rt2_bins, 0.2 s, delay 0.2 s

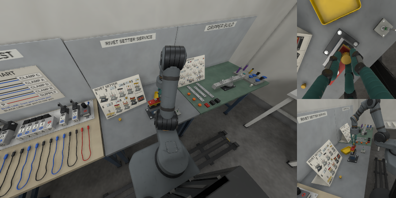R 489 -186 196, 1 0 -100, -19 -98 0, 26. Camera 11 138 823, 60 -26 -75, -40 -92 0

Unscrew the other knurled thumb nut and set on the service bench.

0 128 128 128 129 128 136 222
